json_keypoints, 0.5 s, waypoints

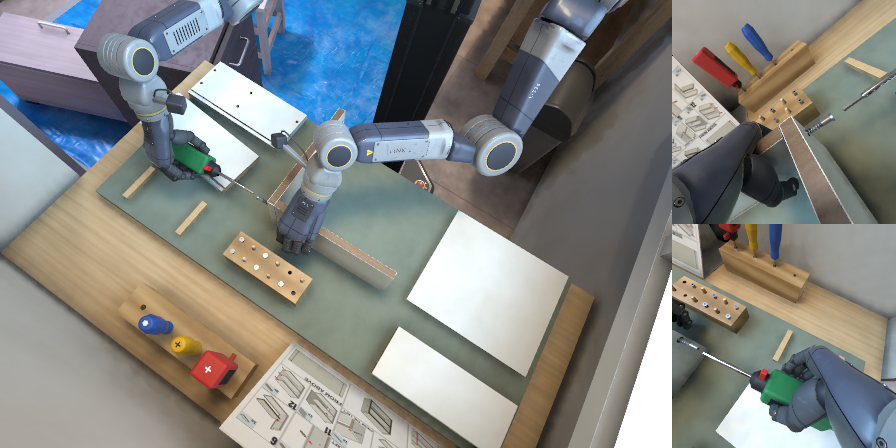R 476 -335 113, -35 37 -86, 90 -12 -42, 36, tips 14 21 124, 21 72 126, 4 72 126, -13 72 122, -27 71 109. L 519 -92 65, -4 1 -100, -98 17 4, 34, tips 16 -22 124, 21 -71 125, 4 -71 125, -13 -71 122, -27 -74 109. Base. Camera 762 39 840, -35 -7 -93, -38 92 7
{"right": {"points": [518.4, -380.3, 216.1, 450.5, -332.1, 125.2, 501.1, -338.6, 101.4], "thumb": [14.3, 20.5, 124.4], "index": [21.2, 71.5, 125.7], "middle": [4.0, 72.0, 125.5], "ring": [-12.6, 71.8, 121.6], "little": [-27.4, 71.5, 109.0]}, "left": {"points": [524.3, -93.7, 184.4, 492.7, -87.8, 65.7, 545.4, -96.9, 63.3], "thumb": [15.5, -22.4, 124.1], "index": [21.0, -71.1, 125.3], "middle": [3.9, -70.9, 125.4], "ring": [-12.8, -70.9, 121.5], "little": [-27.4, -73.6, 109.1]}, "base": [0.0, 0.0, 0.000]}

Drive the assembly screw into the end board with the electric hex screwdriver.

{"right": {"points": [519.4, -380.7, 217.5, 458.0, -333.4, 123.5, 495.6, -338.2, 105.8], "thumb": [16.0, 49.4, 115.4], "index": [20.1, 55.2, 121.3], "middle": [4.6, 65.6, 123.8], "ring": [-12.6, 67.6, 121.1], "little": [-26.4, 69.6, 108.8]}, "left": {"points": [524.5, -93.2, 182.8, 492.9, -87.7, 64.2, 544.7, -96.6, 61.6], "thumb": [14.5, -22.5, 124.1], "index": [21.0, -69.2, 125.3], "middle": [3.9, -68.5, 125.4], "ring": [-12.9, -69.0, 121.5], "little": [-27.3, -71.6, 109.0]}, "base": [0.0, 0.3, 0.000]}
